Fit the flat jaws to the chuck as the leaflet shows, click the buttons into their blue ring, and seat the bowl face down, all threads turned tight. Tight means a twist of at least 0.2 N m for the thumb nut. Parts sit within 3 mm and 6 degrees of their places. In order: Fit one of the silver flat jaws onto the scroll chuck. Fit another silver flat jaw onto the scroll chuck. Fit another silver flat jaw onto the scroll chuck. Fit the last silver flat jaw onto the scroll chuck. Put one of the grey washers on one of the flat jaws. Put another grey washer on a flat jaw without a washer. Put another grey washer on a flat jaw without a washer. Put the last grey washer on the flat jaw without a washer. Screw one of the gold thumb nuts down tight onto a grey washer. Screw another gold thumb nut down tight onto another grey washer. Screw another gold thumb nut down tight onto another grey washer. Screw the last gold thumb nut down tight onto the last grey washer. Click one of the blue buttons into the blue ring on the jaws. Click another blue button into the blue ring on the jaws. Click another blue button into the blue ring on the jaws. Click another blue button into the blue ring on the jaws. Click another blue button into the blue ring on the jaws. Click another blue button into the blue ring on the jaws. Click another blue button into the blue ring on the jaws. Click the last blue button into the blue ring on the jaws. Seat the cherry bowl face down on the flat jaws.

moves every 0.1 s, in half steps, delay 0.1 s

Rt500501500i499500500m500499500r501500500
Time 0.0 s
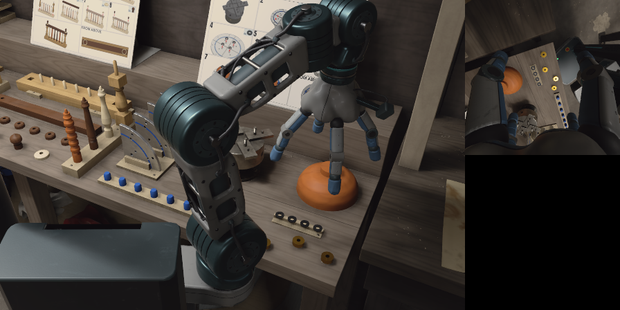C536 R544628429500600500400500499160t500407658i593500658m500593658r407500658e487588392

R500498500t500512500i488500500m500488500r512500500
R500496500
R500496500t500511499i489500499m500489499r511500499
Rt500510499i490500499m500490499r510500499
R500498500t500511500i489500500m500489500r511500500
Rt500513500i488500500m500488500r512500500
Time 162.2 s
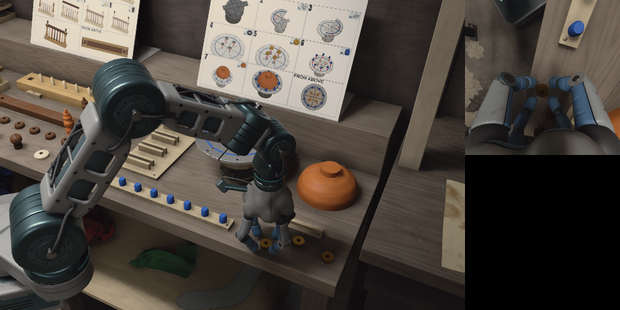C536 R518688430500600500584500555040t500471657i529500657m500529657r471500657e461586406

hold
hold
Rt500505500i496500500m500495500r505500500
hold
Rt500505500i496500500m500495500
Rt500505500i496500500m500495500r505500500
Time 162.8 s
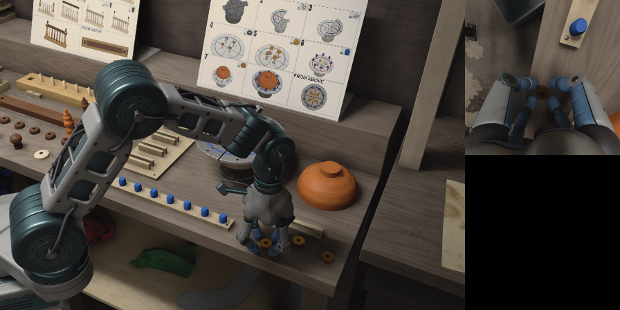C536 R518689430500600500584500554033t500474658i527500657m500526657r474500657e461586406

Rt500505500i496500500m500495500r505500500
Rt500505500i496500500m500495500
Rt500505500i496500500m500495500r505500500
Rt500500499i496500501m500500499r499500500
Rt500500499i496500500m500500499
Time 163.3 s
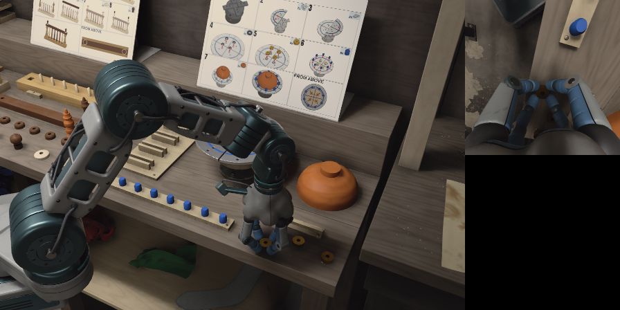C536 R518689430500600500584500554023t500480658i522500657m500521658r479500658e461586406

Rt500505498i497500498m500494497r505500497
Rt500509497i492500495m500487495r513500495
Rt500511496i489500494m500484494r516500493
R500488500
R500470500500498500500i489500495r514500494
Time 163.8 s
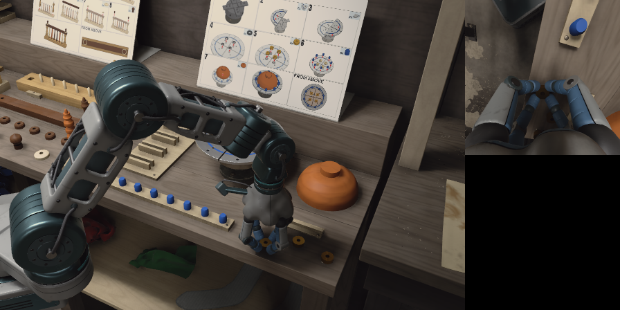C536 R518689430500600500584500554020t500481657i519500657m500520657r480500657e461586406

R499442508500488500500
R495418522500474500500
R492408543500452500500i488500494m500485492r515500493
R488414563500428500500t500511495i486500493m500483491r517500492
R486428579500412500500t500512494i485500492m500481490r518500491e489498525
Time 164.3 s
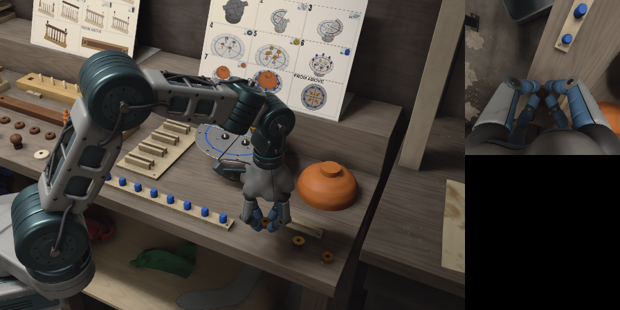C536 R517673434500600500572500569020t500481657i519500657m500520658r480500658e456582406

R483442585500402502500t500513494i484500492r519500490
R481454584500400502500
R483464589500400500500
R483472589500400500500
R483476587500398498500
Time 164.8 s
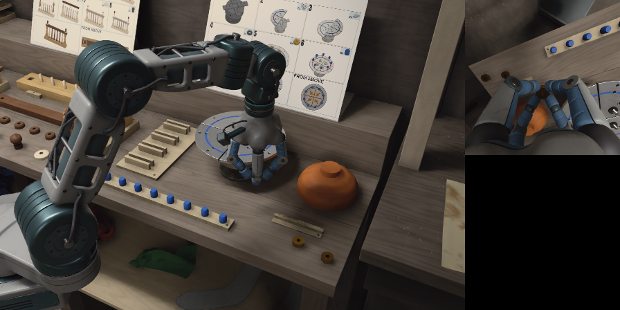C536 R513658456500600500495500600019t500482657i519500657m500520658r480500657e454581414

R483480585502398496500
R481482584503400494500
R481486584503400494500
R483488585503400494500
R483490585503400492500
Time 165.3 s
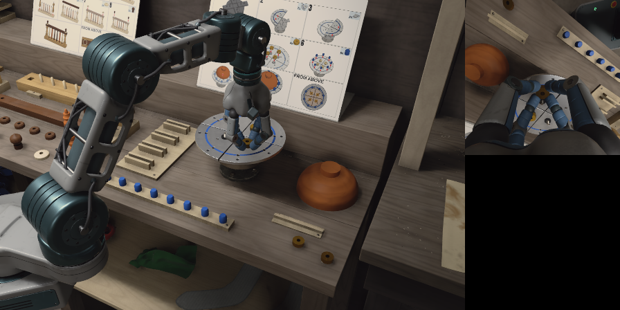C536 R508653478502600502417501557019t500482657i519500657m500520658r480500657e455583426

R483494585501400492500e506524547
R483498583499402494500e509526554
R484502579497408496500
R487504569496420498500
R489508557496434501500
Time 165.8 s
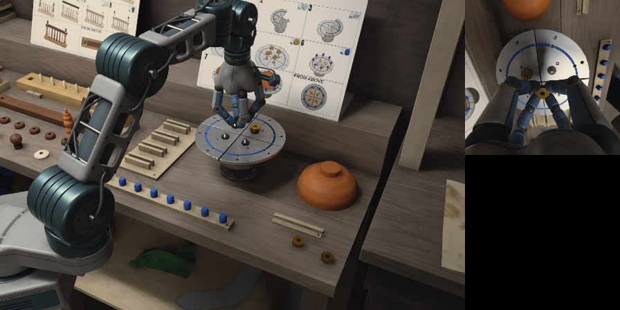C536 R503652500504600505404505472019t500482657i519500657m500520658r480500657e457588440

R493514537494454503500t500512494m499481490
R497526520494476503500
R497524508496490503500
R500512502498498502500
Rm499481490
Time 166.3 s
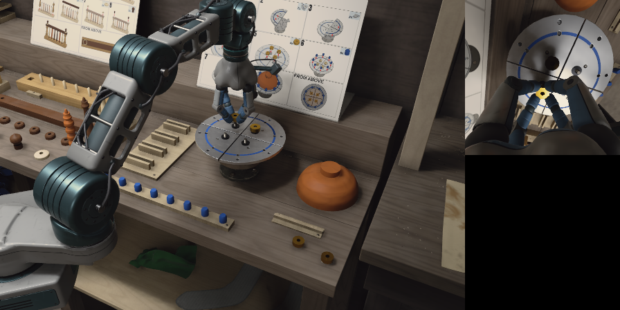C536 R501657508500600500421500439019t500482657i519500657m500520658r480500657e459593450

R500500500m499481490
Rm499481490
Rm499481490
Rm499481490
R500502500m499481490
R500506500m498481490
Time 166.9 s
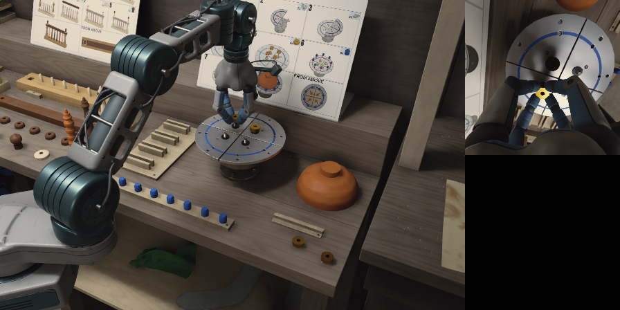C536 R501657509500600500421500439019t500482657i519500657m500520658r480500657e459594450

R500508500m498481490
R498508500m498481490
R498508500m498481490
R500510500m498481490
R500508500m498481490
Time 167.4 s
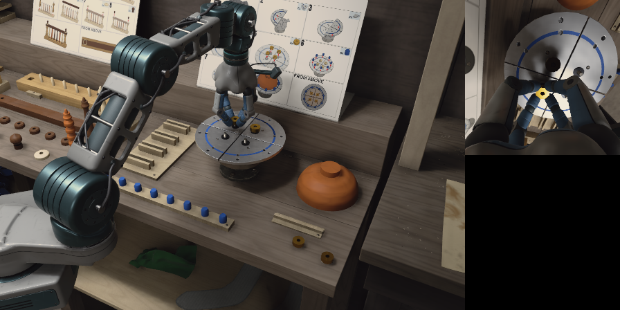C536 R501659508500600500420500439019t500482657i519500657m500520658r480500657e459594450

Rm498481490
Rm498481490
Rm498481490
Rm498481490
R498504500500508500500m498481490
R500504500500546500500m498481490
R500504498500588500500m498481490
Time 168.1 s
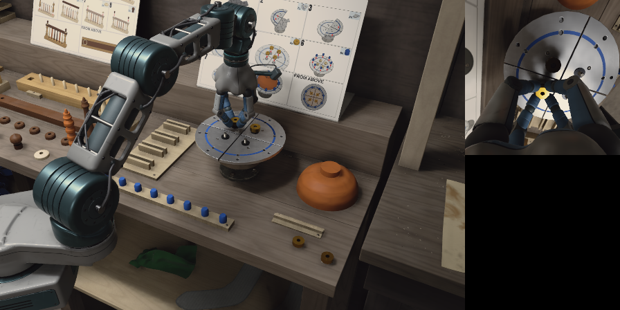C536 R501660509500600500419500441019t500481657i519500657m500520657r481500657e459594450

R500504498500610500500m498481490
R500504498500616500500m498481490e500500502
R500504498498616502500m498481490
R500504498500616502500m498481490
R500504498500618500500m498481490
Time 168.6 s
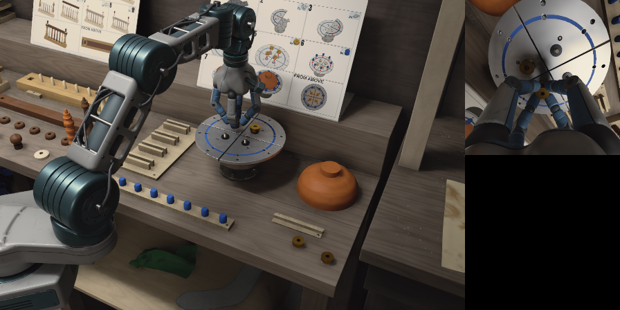C536 R501660508500600501404500527019t500481657i519500657m500520657r480500657e459593450

R500504498500618500500m498481490
R500504498500616502500m498481490
R500504498500616502500m498481490
R500504498500616502500m498481490
R498504498498616502500m498481490e500500502
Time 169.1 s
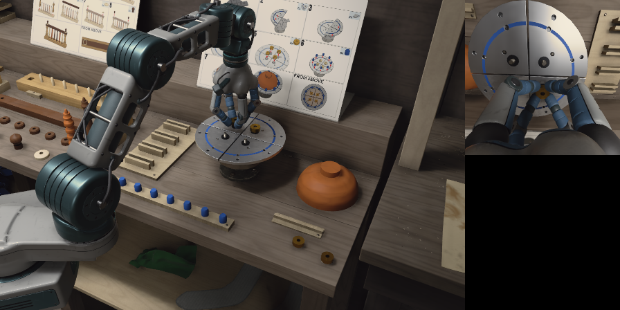C536 R501660508500600501475499597019t500482657i519500657m500520657r481500657e458590450

R498504498498618502500m498481490
R500504498500618500500m498480490
R498504498500616500500m498480490
R498504498500616502500m498480490
R500504498500616502500t500511495m498480490
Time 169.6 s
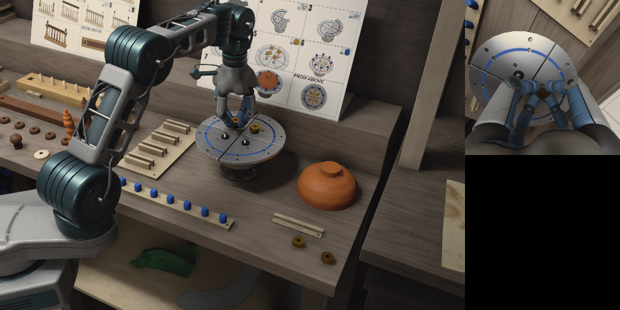C536 R501660508501600500571499571019t500482657i519500657m500520658r481500657e457589451

R498504498500616500500i484500491m498480490e500500502
R498504498500616500500m498480490
R500504498500616502500m498480490
R500504498500618502500m498480490
R498504498500618500500m498480490
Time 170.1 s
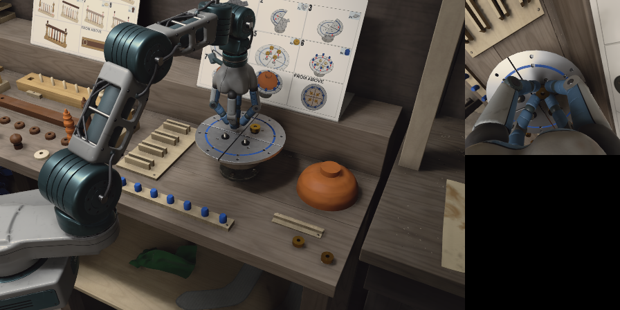C536 R501660509500600500597500475019t500482657i519500656m500520658r481500657e457588452

R498504498500616500500m498480490
R500504498500616500500m498480490
R500504498500616500500m498480490
R500504498500608500500m498480490
R498504500500570500500m498481490
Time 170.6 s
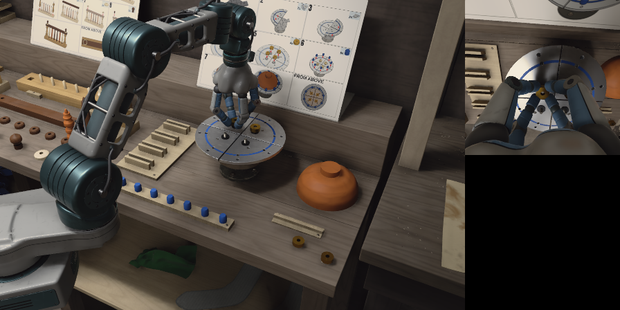C536 R501660509500600500527500404019t500481657i519500656m500520657r481500657e456586453

R498504500500530500500m498481490
Rm498480490
Rm498480490
Rm498481490
R500500500m498481490
Rm498480490
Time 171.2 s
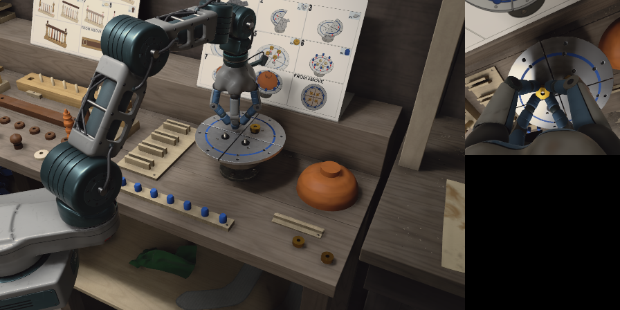C536 R501660509500600500496500400019t500481657i519500656m500520657r481500657e455586454

Rm498480490
Rm498480490
R500500500m498480490
Rm498480490
Rm498480490
Rm498480490
Rt500508496i488500494m498486493r513500493
R498502500500498500500t500502499i497500498m499496498r504500498
R498504500500496500500t500499500i501500500m500501500r499500500
R498504500500494500500t500497500i503500500m500503500r497500500
R498504498500486500500t500494500i505500500m500505500r495500500
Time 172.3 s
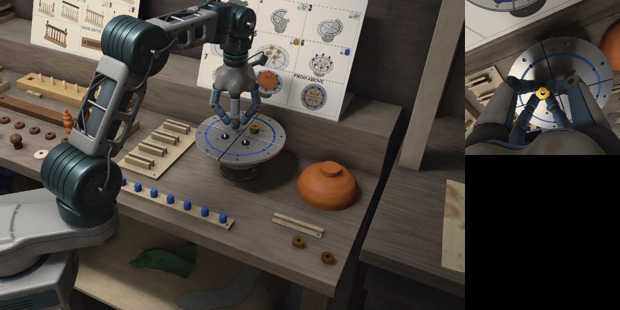C536 R501660509500600500497500400022t500480658i521500657m500521658r480500657e455586454

R500502498500452500500t500494500i506500500m500505500r494500500
R500498498500416500500r496500500
R500498500500396500500i501500501m500501500
R500500500500390500500
R500500498500388500500
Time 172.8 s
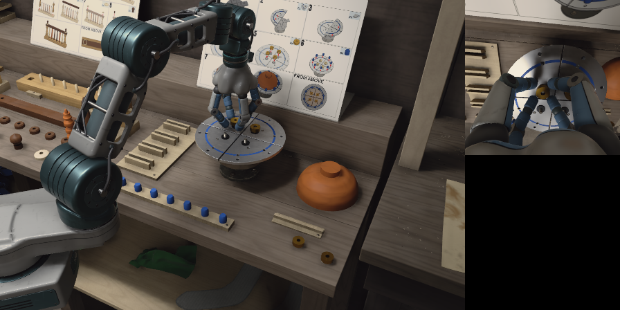C536 R501660508500600500548500412034t500474658i527500657m500526658r474500657e456586453

R500500500500388500500
R500498500500388500500
R500498500500388500500
R500500500500388500500e507512495
R500500500500388500500
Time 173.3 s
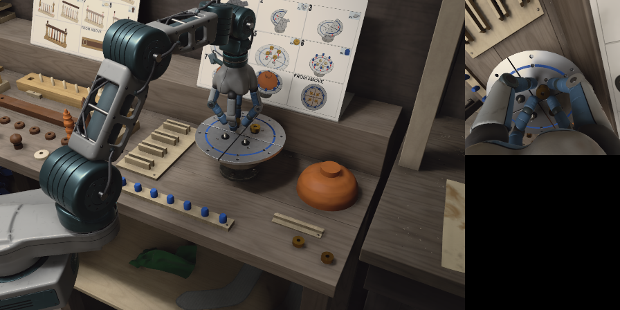C536 R501660508500600500600500494034t500473658i526500658m500526658r474500657e456587452

R500500498500388500500
R500500500500388500500
R500500500498388500500
R502500500500388500500
R500500500500388500500
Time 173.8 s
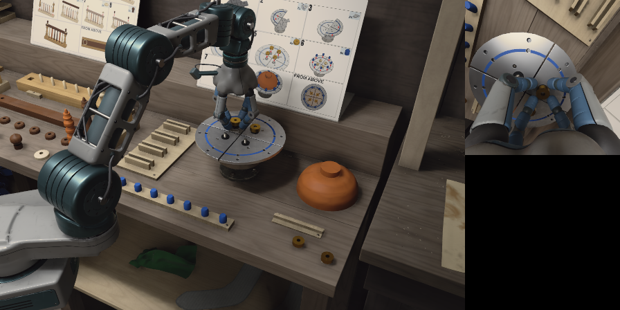C536 R501660508500600500558500582034t500473658i526500658m500526658r474500657e457589451

R500500500500388500500
R498500500500388500500
R500500500500388500500
R500500500500388498500
R500500500500386498500e502510496
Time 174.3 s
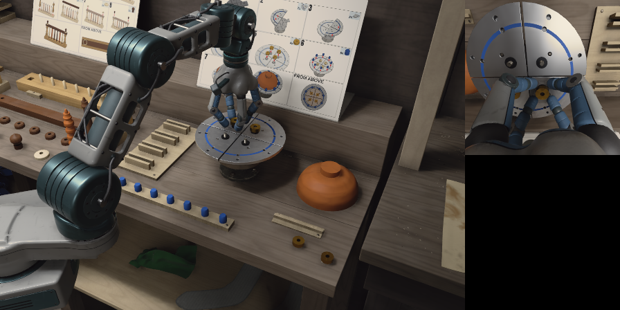C536 R501660508500600500461500592034t500473658i526500658m500526658r474500657e458590450

R500500500500386500500
R500500498500388500500
R500500500500388500500
R500500500500388500500
R500500500500388500500
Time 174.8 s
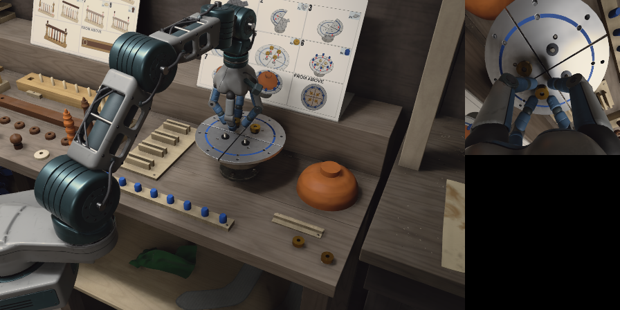C536 R501660508500600500401500515034t500473658i526500658m500526658r474500657e459592450

R500500500500398498500
R500500500500438498500
R500500500500478500500
hold
hold
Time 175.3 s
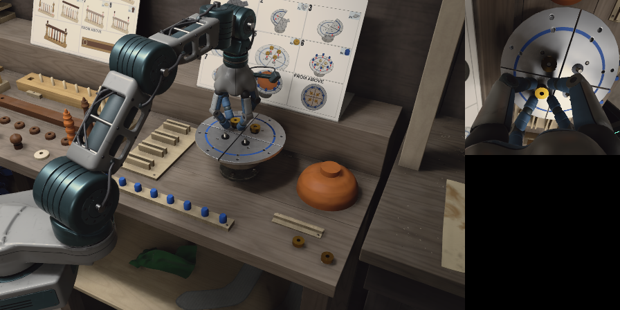C536 R501660508500600500414500449034t500473658i526500658m500526658r474500657e459593450

Rt500501500i498500500m500498500r501500500
R500500500500502500500t500505500i495500500m500494500r504500500
R500500500500504500500i495500500
R500500500500504500500t500505500i494500500m500494500r504500500
R500500498500504500500i494500500m500494500r505500500
